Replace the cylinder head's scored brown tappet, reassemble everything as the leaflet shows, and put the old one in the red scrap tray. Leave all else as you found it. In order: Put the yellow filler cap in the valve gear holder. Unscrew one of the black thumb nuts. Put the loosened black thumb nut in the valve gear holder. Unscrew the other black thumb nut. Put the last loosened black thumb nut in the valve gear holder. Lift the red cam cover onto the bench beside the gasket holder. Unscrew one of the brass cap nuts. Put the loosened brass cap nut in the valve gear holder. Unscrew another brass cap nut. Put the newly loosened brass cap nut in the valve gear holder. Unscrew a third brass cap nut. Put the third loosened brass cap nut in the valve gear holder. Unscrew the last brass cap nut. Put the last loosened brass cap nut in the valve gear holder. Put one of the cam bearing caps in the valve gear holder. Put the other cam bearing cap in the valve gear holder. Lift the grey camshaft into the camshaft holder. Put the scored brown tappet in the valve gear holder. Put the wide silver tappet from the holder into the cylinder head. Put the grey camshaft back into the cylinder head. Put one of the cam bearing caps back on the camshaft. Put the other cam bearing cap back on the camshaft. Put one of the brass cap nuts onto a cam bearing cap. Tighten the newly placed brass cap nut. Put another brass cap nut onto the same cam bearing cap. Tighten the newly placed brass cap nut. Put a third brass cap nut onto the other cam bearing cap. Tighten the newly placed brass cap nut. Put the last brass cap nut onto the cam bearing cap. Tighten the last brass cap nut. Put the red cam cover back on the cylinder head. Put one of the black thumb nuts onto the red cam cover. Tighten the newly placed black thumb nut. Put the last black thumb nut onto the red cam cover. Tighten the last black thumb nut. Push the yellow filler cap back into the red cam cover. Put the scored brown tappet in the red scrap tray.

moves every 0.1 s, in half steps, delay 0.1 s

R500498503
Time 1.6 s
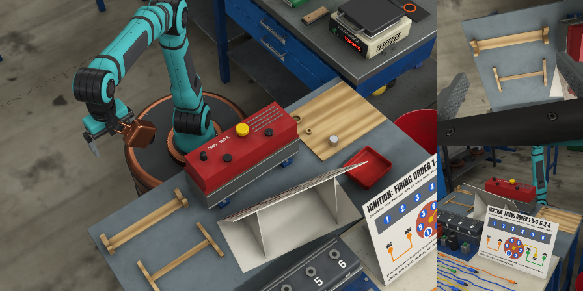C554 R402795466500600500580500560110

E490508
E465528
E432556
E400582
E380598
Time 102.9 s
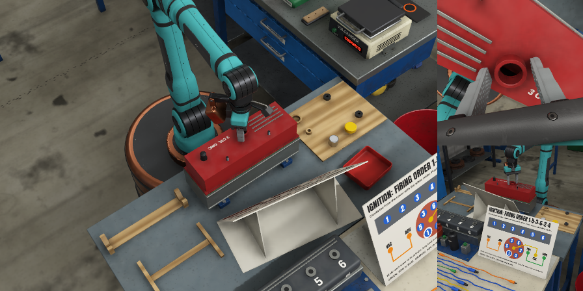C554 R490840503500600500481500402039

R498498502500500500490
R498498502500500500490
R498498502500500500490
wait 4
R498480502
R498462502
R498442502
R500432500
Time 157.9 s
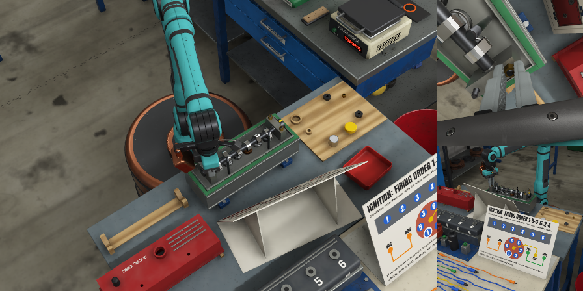C554 R464848473500600500528500404012

R501496503500370500500
R502496504498368499500
R501496504499368498500
R502496504500370500500
R501496504500370500500
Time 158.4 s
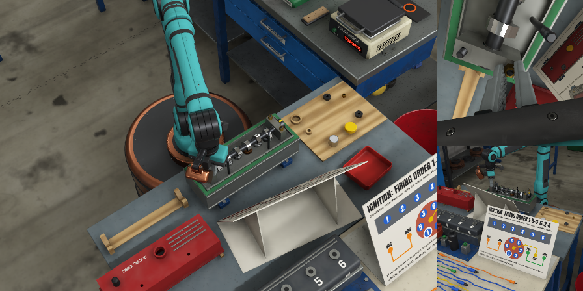C554 R464848473500600500597500476012

R500494504500370500500
R501494504502370500500
R500494504502370501500
R499494504501370498500
R500494503501368499500
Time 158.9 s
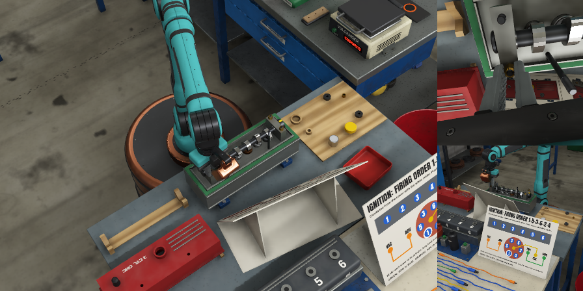C554 R464848473499600500563501578012

R501494504502368499500
R500494504500370500500
R501494504500370500500
R500494504500370500500
R499494502500370500500
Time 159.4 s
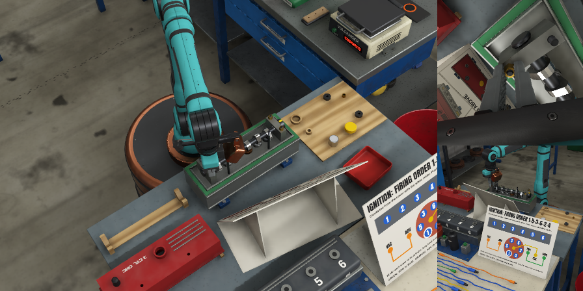C554 R464848473500600500475500597012

R501494503500370500500
R500494503500376500500
R500494503501414502500
hold
hold
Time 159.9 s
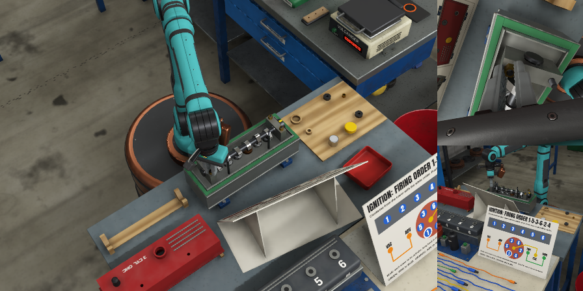C554 R464848473500600500407500535012

hold
R501494502500500500500
R501494502498500501514
R501496502500500500511
R501496502500508500500
R501500502500544500500
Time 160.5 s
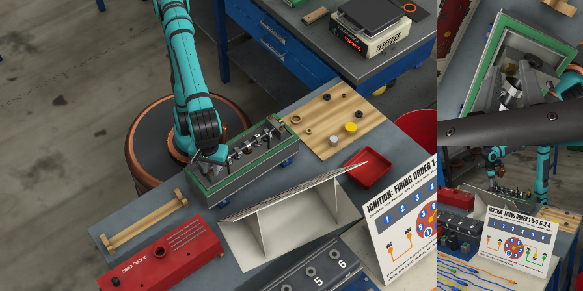C554 R464848473500600500405500531023

R499500503500586500500
R499500503500616500500
R499498503500626500500
R500498503499628499500
R500498503498626499500
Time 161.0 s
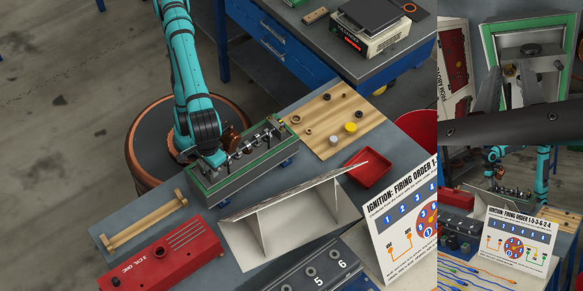C554 R464848473500600501451499587023

R498498504498626499500
R500498502500626500500
R500498502500628500500
R500498502500628500500
R499496503500626500500
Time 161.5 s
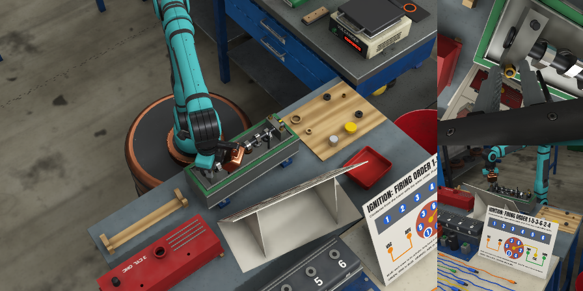C554 R464848473500600500538500592023

R499496503500626500500
R500498503499626501500
R501498503499626502500
R501498503500626500500
R500498502500628500500
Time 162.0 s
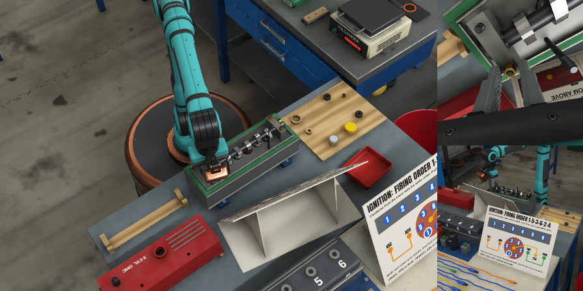C554 R464848473500600500600500507023

R500498502500628500500
R500498502500628500500
R499496503498626501500
R500498503498626501500
R500498503500626500500
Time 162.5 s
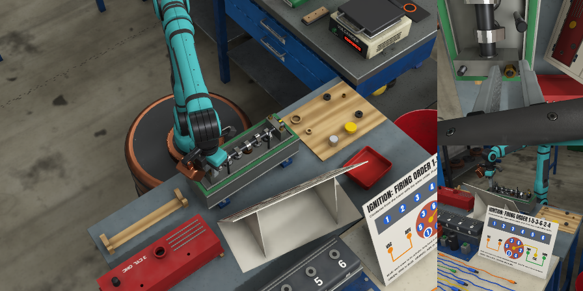C554 R464848473500600500567500426023

R501498503500626500500
R499498502500626500500
R500496502500628500500
R500498502500628500500
R501498502500620500500
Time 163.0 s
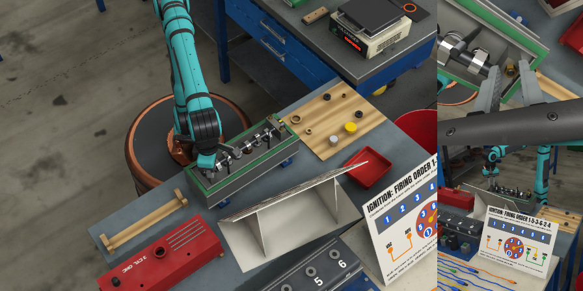C554 R464848473500600500473499404023

R499498503502582499500
hold
R499496501500510500500
R500498503500500500477
hold
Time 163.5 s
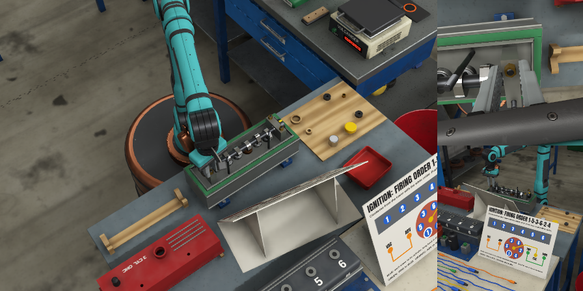C554 R464848473500600500425500433023

R500498503500500500500
hold
R500498503500492500500
R500498503500454500500
R500498503500412500500
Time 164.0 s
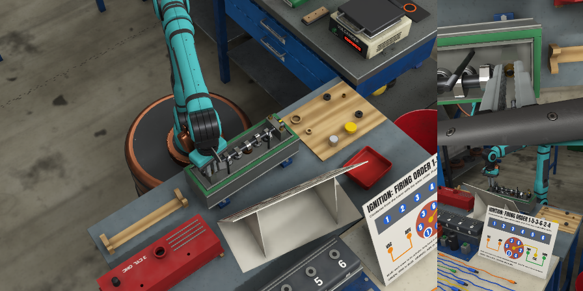C554 R464848473500600500426500433012

R500498503500384500500
R501498502500376500500
R502498504500374500500
R501496504500374500500
R500496504500374500500
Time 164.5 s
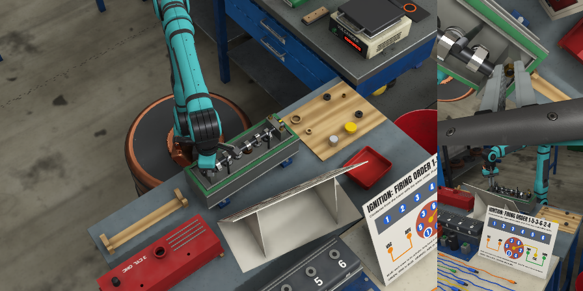C554 R464848473500600500500500400012

R501496504500374500500
R501496503500372500500
R501496503500372500500
R501496504500372500500
R500496504500374500500
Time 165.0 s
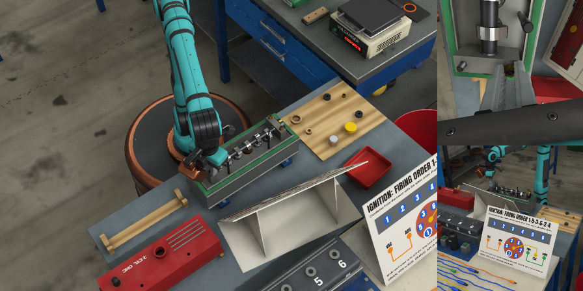C554 R464848473499600500590501456012

R501496504500374500500
R501496504502374500500
R500496504500374498500
R501496504500374498500
R501496503501372498500
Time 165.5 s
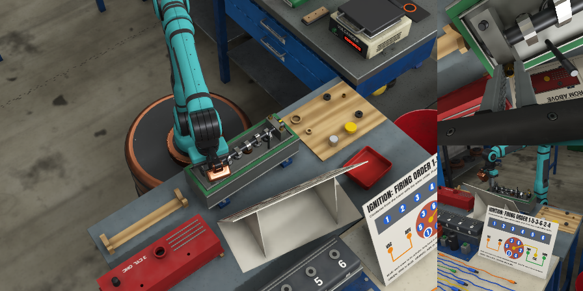C554 R464848473500600500590501543012

R500496503500372500500
R500496503500372500500
R500496504500374500500
R501494504500374500500
R500494504500374500500
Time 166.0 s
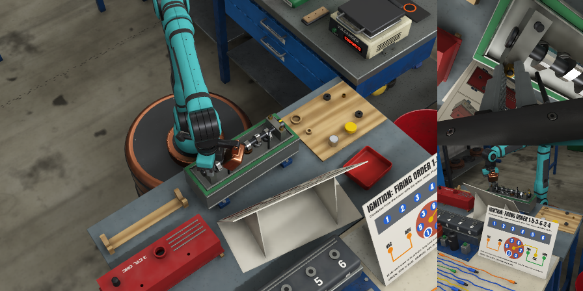C554 R464848473500600500502500600012

R500494504500374500500
R501494502500372500500
R501494503499372502500
R500494503499380502500
R500494503501418502500
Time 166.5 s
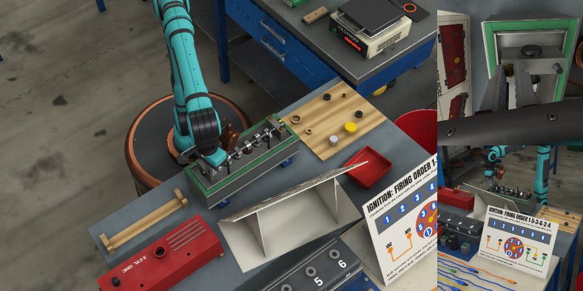C554 R464848473500600500416501555012

hold
R501494502500490500500
hold
hold
R501496502500500500514
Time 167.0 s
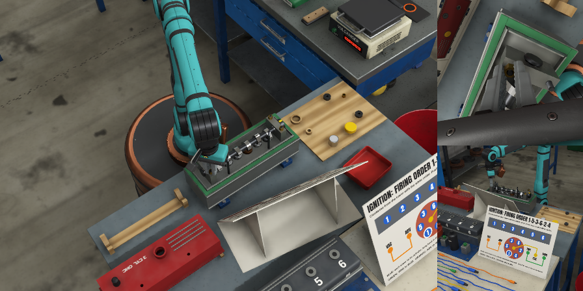C554 R464848473500600500405500531012

R501498502500508500511
R501500502500544500500
R499500504500586500500
R500498504500616500500
R499498503500626500500
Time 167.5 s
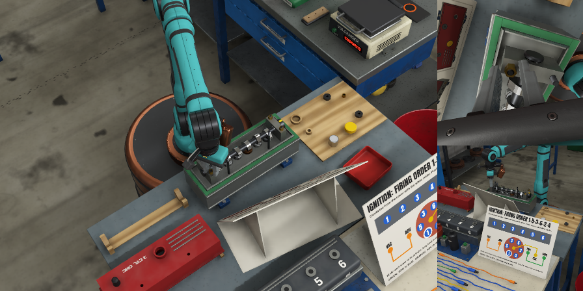C554 R464848473500600500415500553023

R499498501500628500500
R499498502500628500500
R499498502498626499500
R502498502498626500500
R500498504498626500500
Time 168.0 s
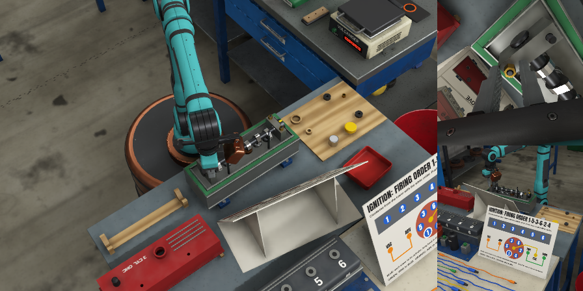C554 R464848473500600500509500600023

R501498504500628500500
R499498503500628500500
R499498503500626500500
R499496501500626500500
R501496503500626500500
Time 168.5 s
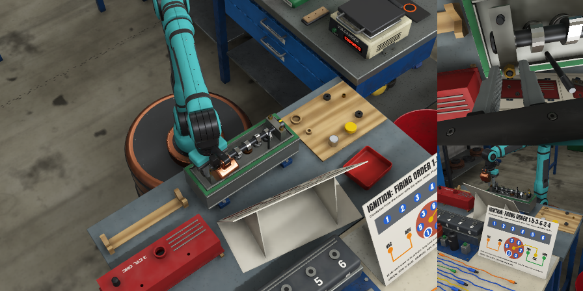C554 R464848473500600500584500554023

R501498503500626500500
R502498502500626502500
R500498502500628502500
R500498502500628500500
R499498503500628500500
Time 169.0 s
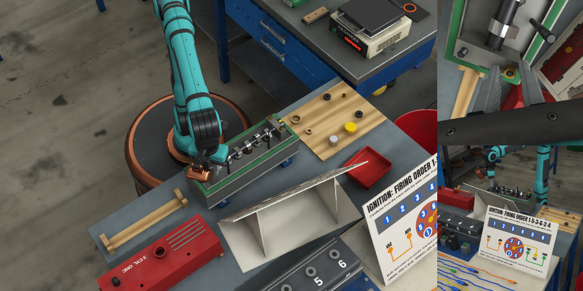C554 R465848473500600500586500449023

R500498503500626500500
R499496501499626501500
R499498502499626502500
R499498502500626500500
R500498502500626500500
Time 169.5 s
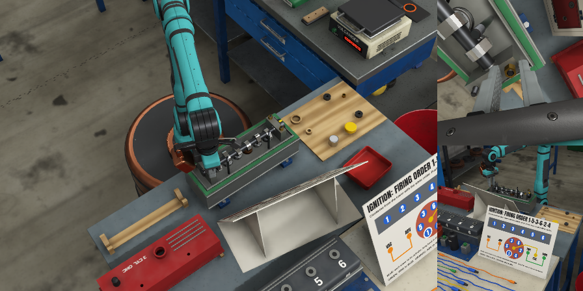C554 R464848473500600500503500400023

R500498502500628500500
R501496502500620500500
R501498502500582500500
R500498503500540500500
hold
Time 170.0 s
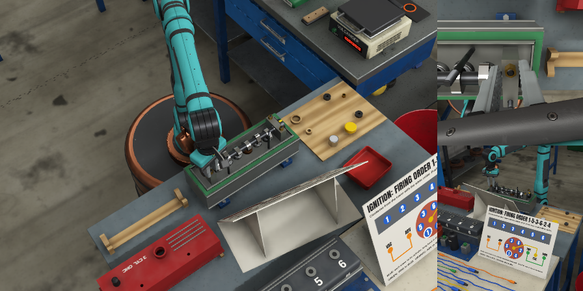C554 R464848473500600500429500430023

R500498503500500500477
hold
hold
R500496503
R500496503500492500500
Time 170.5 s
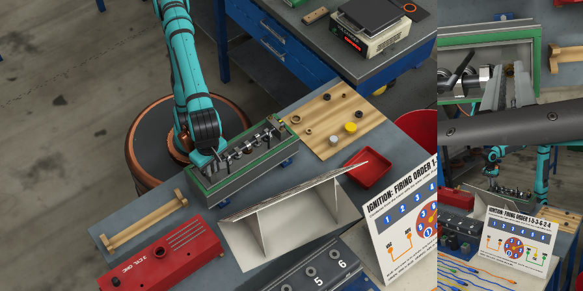C554 R464848473500600500426500433012

R500496503500456500500
R500496503500414500500
R500496503500384500500
R501496504500374500500
R502496504500374500500
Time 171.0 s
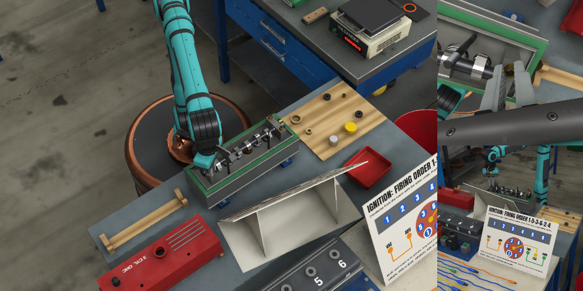C554 R464848473500600500480500402012

R501496504500374500500
R500496504500374500500
R502496502500372500500
R501496503500372500500
R501496503500372500500
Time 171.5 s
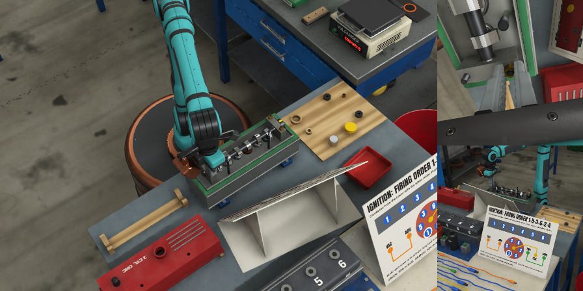C554 R464848473500600500565500424012

R501496504500374500500
R500494504500374500500
R501494504500374500500
R501494504500374500500
R500494504500374500500
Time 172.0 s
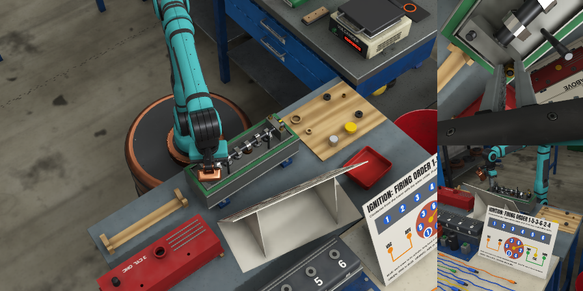C554 R464848473499600500597501524012

R501494504500372498500
R501494503503372499500
R500494503502372501500
R500494503500374500500
R500494504500374500500
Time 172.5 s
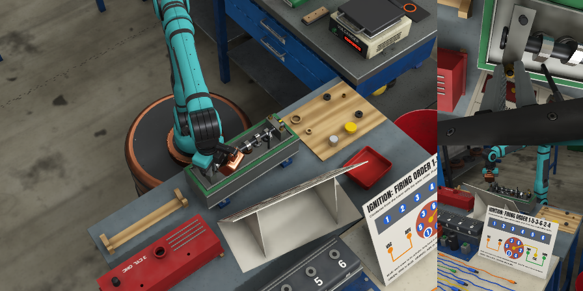C554 R464848473500600500541500591012

R501494504500374500500
R500494504500374500500
R500494504502374500500
R501494502502372501500
R501494503502372501500
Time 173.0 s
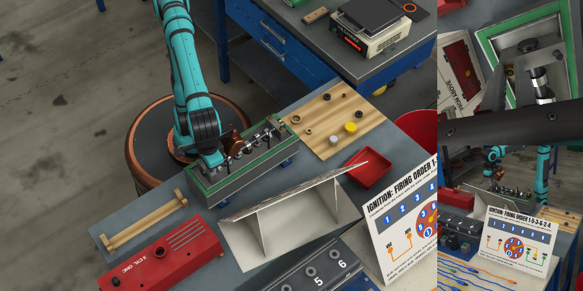C554 R464848473500600500445500584012

R500494503500380500500
R500494503500418500500
R499494503500460500500
hold
R501494504
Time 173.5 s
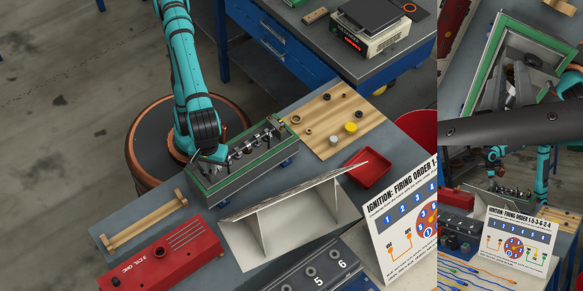C554 R464848473500600500405500531012

hold
R501494504500500500514
R501496504500500500511
R501496502500508500500
R501500502500546500500
R499500503500588500500
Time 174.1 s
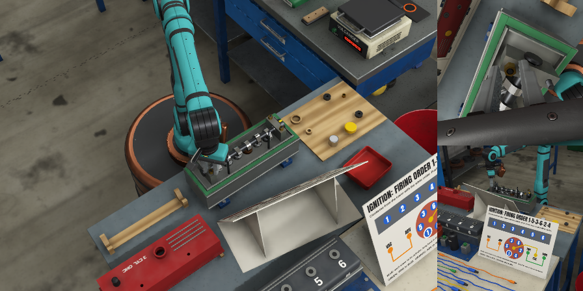C554 R464847473500600500405500532023

R499500503500616500500
R499498503500624500500
R500498503500626500500
R500498503500628500500
R499498502500628500500
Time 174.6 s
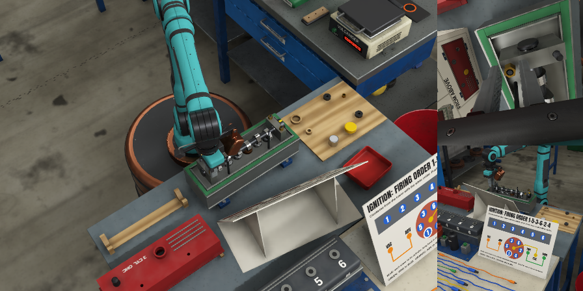C554 R464848473500600500469500595023

R500498502500626500500
R500498502498626500500
R500498502498626500500
R499496503500628500500
R499496503500628500500
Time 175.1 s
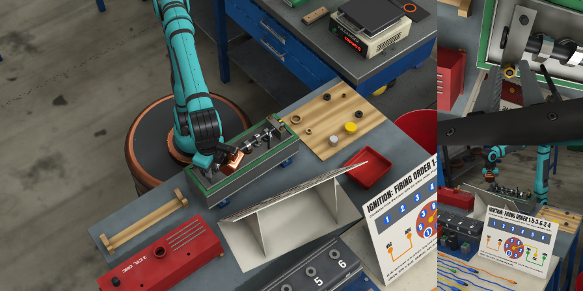C554 R464848473500600500556500583023

R500498503500628500500
R501498503499626502500
R499498502498626499500
R500498502498626500500
R500498504500626500500
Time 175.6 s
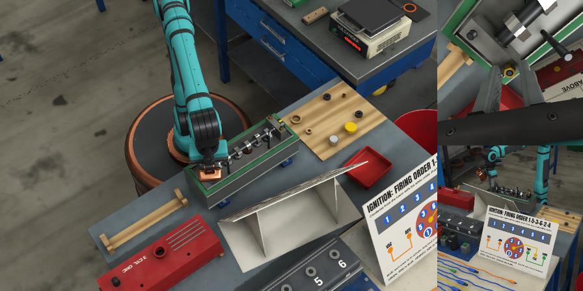C554 R464848473500600500600500497023

R500498502500626500500
R501498502500626500500
R500498503500628500500
R500496503500628500500
R499496502500626500500
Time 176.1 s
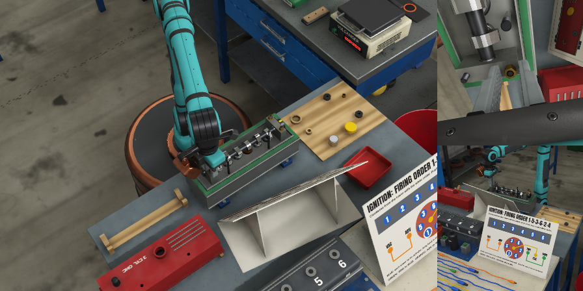C554 R464848473500600500542500409023

R499498502500626500500
R500498502500626500500
R500498502500628500500
R501498502500620500500
R499498503502582499500
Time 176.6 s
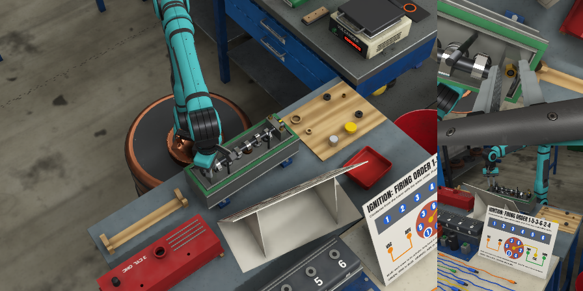C554 R464848473500600499446499416023

R500498503502540499500
hold
R500498503500500500477
hold
hold
